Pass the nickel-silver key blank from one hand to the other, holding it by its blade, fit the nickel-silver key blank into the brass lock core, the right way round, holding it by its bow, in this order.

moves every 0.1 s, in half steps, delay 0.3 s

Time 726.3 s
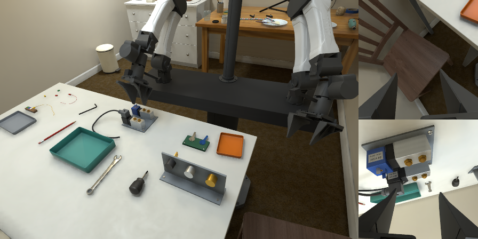C540 R448627430470569434573472437075 L588627365465577446453535581075

hold
R515496493498496501500
R536490480495492504500
R561488468494486506500
R577490458496484506460
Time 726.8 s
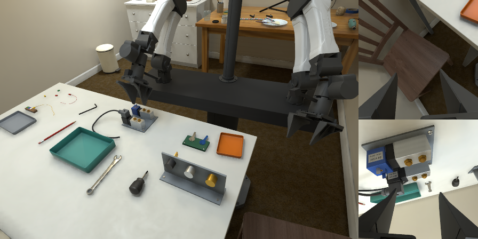C540 R449627430471569434573472438075 L588627365465577446453535581075

R595492454499482504460
R607488455502480506467
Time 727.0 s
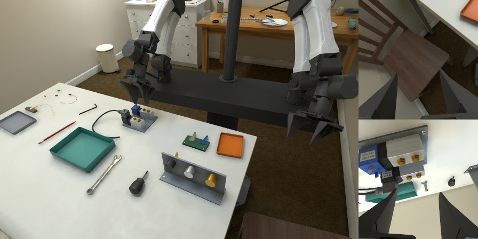C540 R454625426472567431577472442075 L588627365465577446453535581075

R615482452502478506500
R616486456504480507500
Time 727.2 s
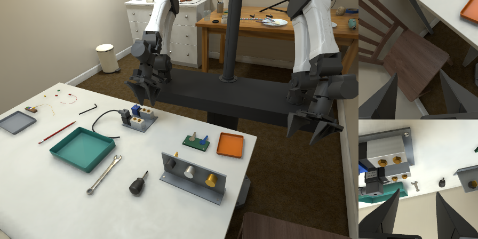C540 R463626422476567430580473447043 L588627365465577446453535581075

R619498459509482508500
R621508465513484508500
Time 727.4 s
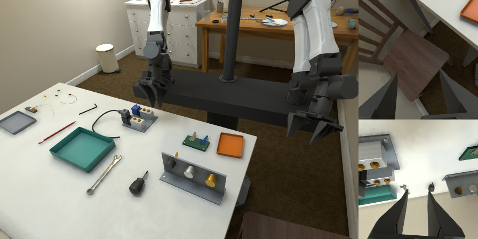C540 R474624418480567429585475453035 L588627365465577446453535581075

R617520466522486510500
R605534468532488508500
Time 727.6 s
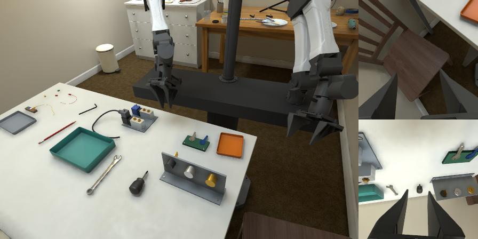C540 R483624415482568429587477456035 L588628365465577446453535581075

R579546470540490508500
R543550476544494507500
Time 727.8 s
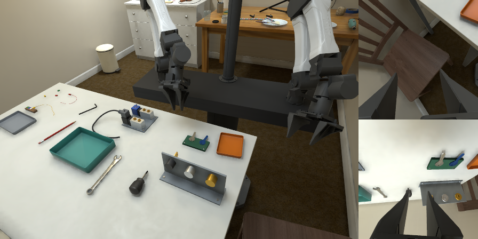C540 R495625411484571431590482460032 L588628365465577446453535581075

R517542486541498503500
R506534492534500500500
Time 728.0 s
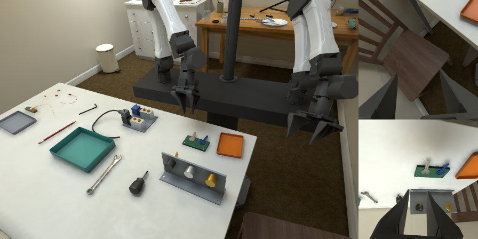C540 R506629406485579441592490462032 L588627365465577446453535581075

R501522496523500499500
hold
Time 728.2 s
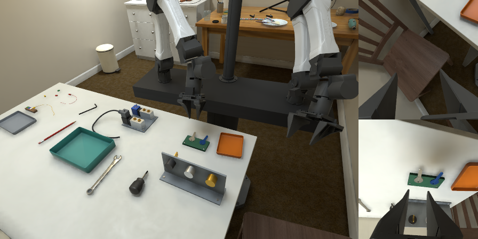C540 R507633405484585450593495463032 L588627365465577446453535581075

R497504499
hold
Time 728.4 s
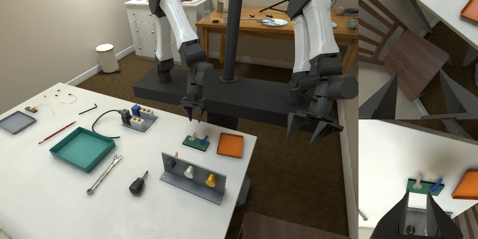C540 R508636404485590460593499462032 L588627365465577446453535581075

R499502498503500501496
R496510495501502502500
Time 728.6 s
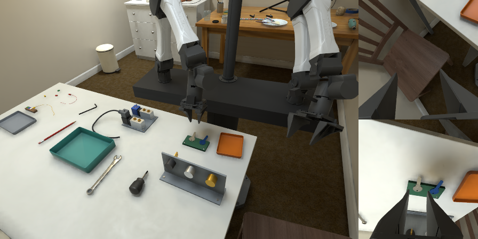C540 R508636404485591461593499462032 L588627365465577446453535581075

R494522487499504503500
R492534482496504501500
R492544482497504503500
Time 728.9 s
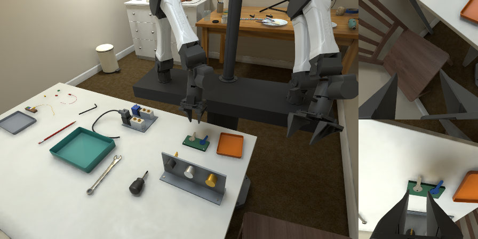C540 R508636404484591461593500462030 L588627365465577446453535581075

R491546486
R491544492
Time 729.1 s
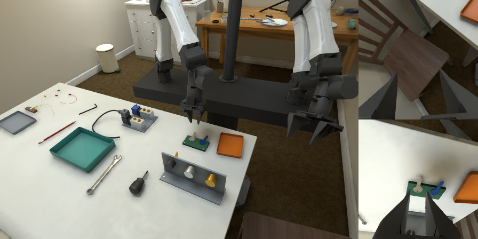C540 R508637403484590460592500462028 L588627365465577446453535581075

R491540497
R490534501
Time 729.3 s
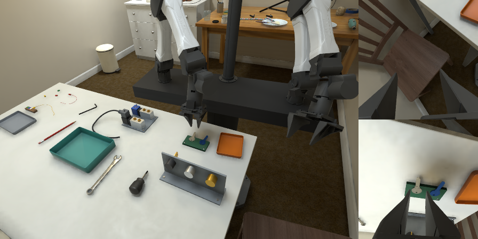C540 R508641401483590459592499461028 L588627365465577446453535581075

R492524502
hold
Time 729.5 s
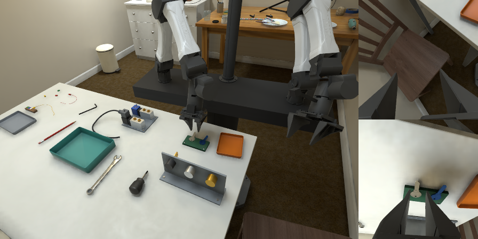C540 R507644400483589459592499460028 L588627365465577446453535581075

hold
R492510502501500502473
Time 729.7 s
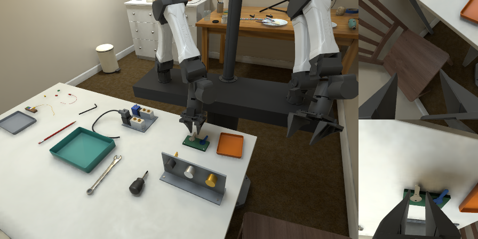C540 R507647400483589459592499460028 L588627365465577446453535581075

hold
hold
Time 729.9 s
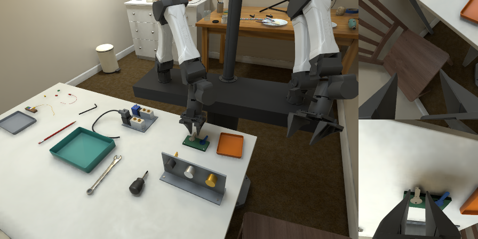C540 R507648400483589459592499460028 L588627365465577446453535581075

hold
hold
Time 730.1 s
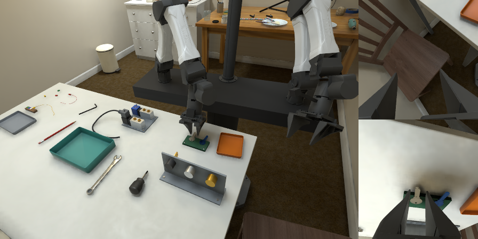C540 R507648400483589459592499460009 L588627365465577446453535581075

hold
R497494499495494497500 L487488498486522490500
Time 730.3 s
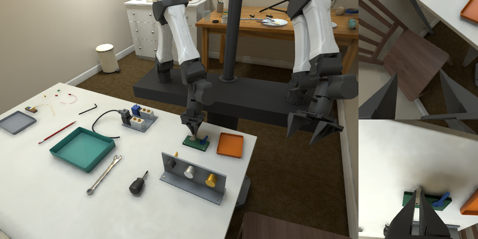C540 R507648400483589459592499460008 L588627365465577446453535581075

R501480496489488491500 L472474499472546480500
R503470495483482487500 L461466498458566469500
R504462492480478485500 L456462500448576464500
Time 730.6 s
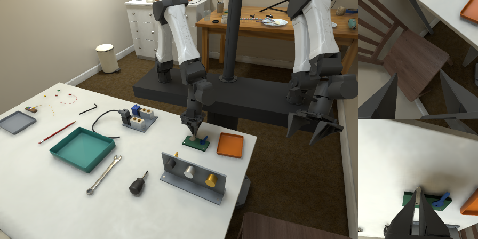C540 R507648400483589459592499460008 L588627365465577446453535581075

R507456489477472482500 L451462503438584459500
R509452489477466480500 L449460506431588457500
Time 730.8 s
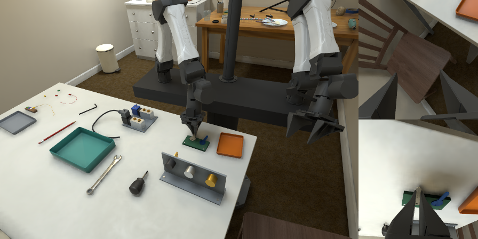C540 R507646400488588455594495465008 L585625365462574445472547583075

R510452491480460477500 L448460508427588456500
R512452492482458478500 L447462511424586460500
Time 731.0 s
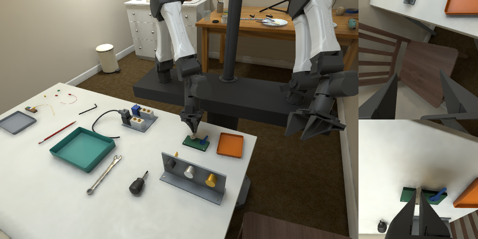C540 R507644400493587450595490471008 L582623366458571444493559580075

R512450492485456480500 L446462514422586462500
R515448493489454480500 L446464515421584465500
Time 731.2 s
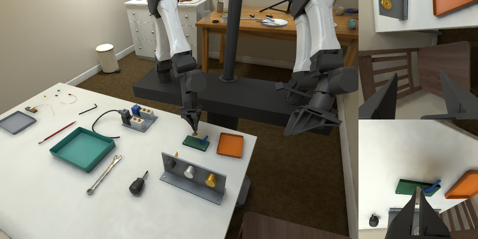C540 R508640398505583444597482482008 L578620367451565443524574563075

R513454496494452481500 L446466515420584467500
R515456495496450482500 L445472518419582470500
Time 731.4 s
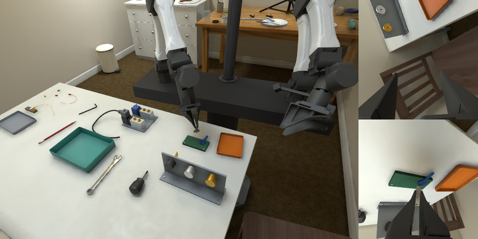C540 R510636398519579441597475497008 L573618368443559443550580533075

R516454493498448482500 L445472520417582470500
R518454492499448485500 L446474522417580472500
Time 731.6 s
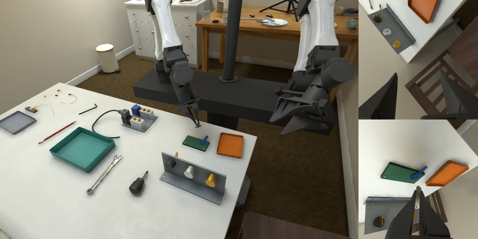C540 R511631398536575445593467517008 L567615371432552448566574487075

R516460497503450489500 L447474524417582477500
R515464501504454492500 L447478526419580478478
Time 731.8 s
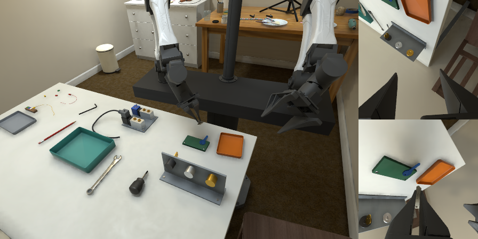C540 R512628398546573450589463529008 L563613372425547453566563459075

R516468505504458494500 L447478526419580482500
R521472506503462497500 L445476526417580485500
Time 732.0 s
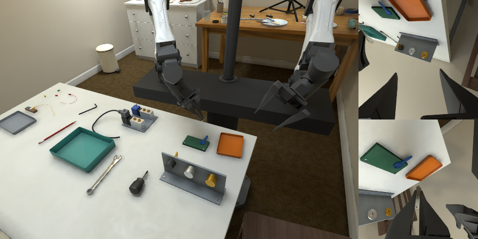C540 R515622397561569461578458547008 L557611375417543465551535422075

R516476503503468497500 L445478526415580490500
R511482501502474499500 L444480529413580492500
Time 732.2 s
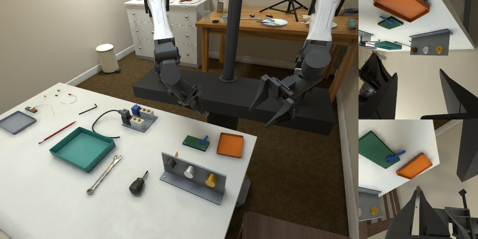C540 R516620398566568469571457556008 L553610377413542473536515408073

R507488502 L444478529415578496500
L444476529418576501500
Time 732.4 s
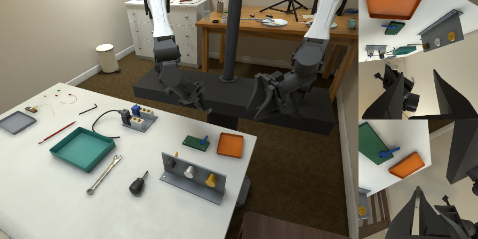C540 R518617398571568481561455565008 L547608380409541489503479402053

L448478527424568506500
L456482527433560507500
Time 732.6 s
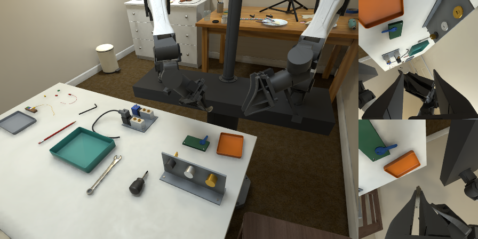C540 R518615398572568485557455569008 L543607382409541498483458411053

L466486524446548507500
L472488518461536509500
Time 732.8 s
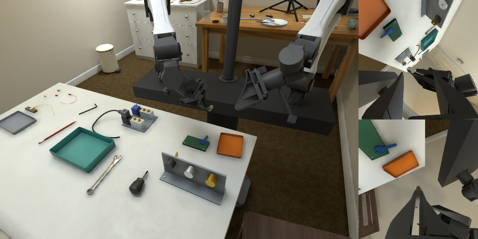C540 R518615399572568487556455570008 L537604385410542512460431439053

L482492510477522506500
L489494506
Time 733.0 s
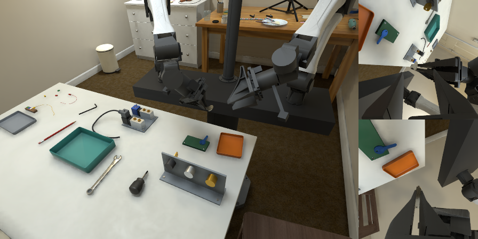C540 R518615399572568487556455570008 L534603387412543517453422459053

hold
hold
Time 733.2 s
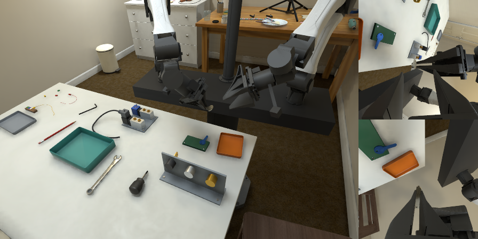C540 R518615399572568487556455570008 L531603389413544522451415479053

R502502499503492503500 L493502498498502494484
R500504500506488506500 L489510497496500489468
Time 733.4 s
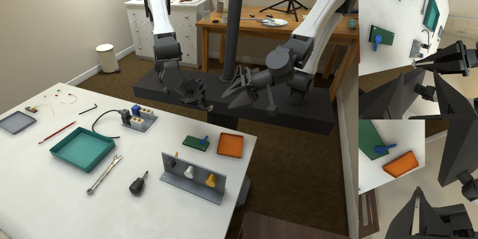C540 R518615399572568487556455570008 L531602389413544523451414482053

R498502501509486510500 L483518499497498484500
R499500504509486510500 L478520503499498484500
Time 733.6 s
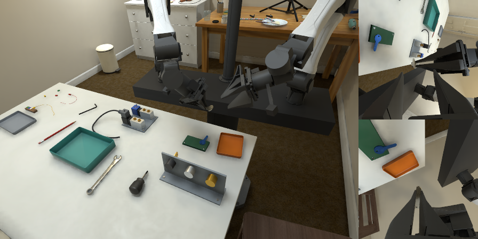C540 R518615399572569487556455570008 L531603389414545523451415482053

R499500504507486508500 L471520507498498486500
R501504504506490506500 L468518511497498490500
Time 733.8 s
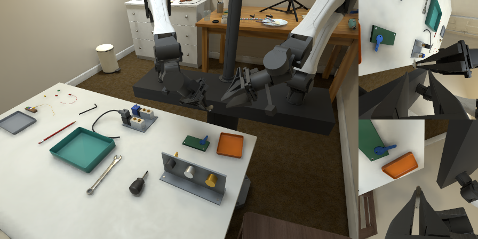C540 R518615399571570491554455571008 L530604389415548523448416483025

R501504502504494505500 L472522518498498494500
L476524518501498496500
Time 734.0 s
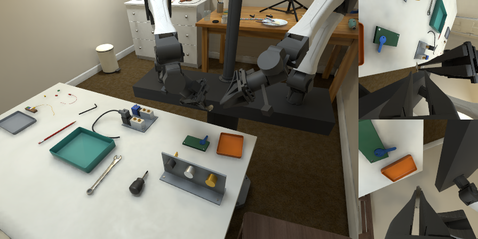C540 R518615399569572496552454572008 L528606390418552522444419483021

L483520518
L487520517
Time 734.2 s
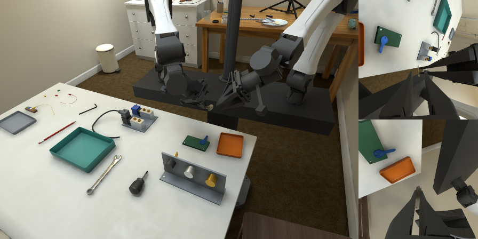C540 R518615400568574500551453572008 L525609392420556521441421483021

L490518516501500497500
L493516511
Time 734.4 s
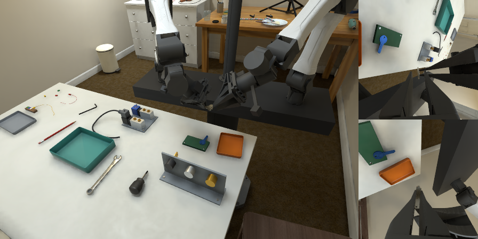C540 R518615400567574501551453572008 L522610393420556521440421483021

L498512507
hold
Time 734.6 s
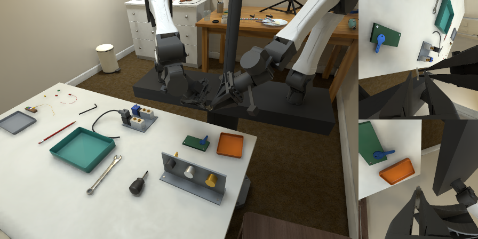C540 R518615400567574501551453572008 L521610394420556521441421483021

hold
hold
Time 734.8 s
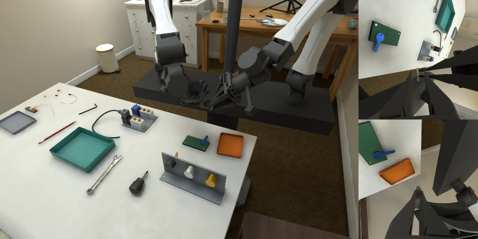C540 R518615400567574501551453572008 L520611395420556521440421483021

L499508504502500499494
L496506508502502499500
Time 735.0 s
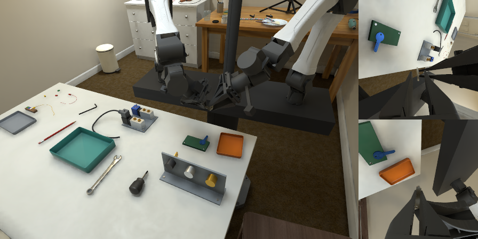C540 R518615400567574501551453572008 L520611396420556521440421483021

hold
L497508505
hold
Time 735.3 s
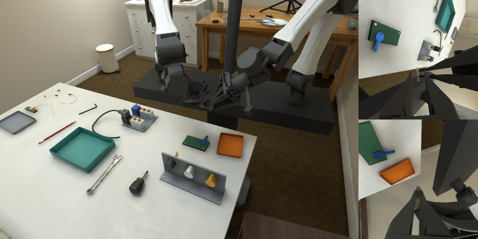C540 R518615400567574501551453572008 L520611396420556521441421483017

L499506503502500499485
L499504503
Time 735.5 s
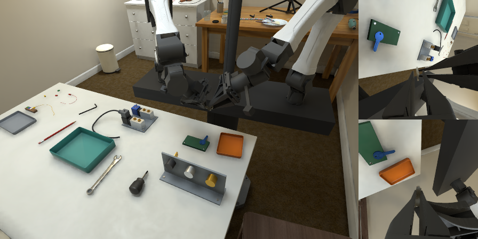C540 R518615400567574501551453572008 L520611396420556522440421484015

hold
hold
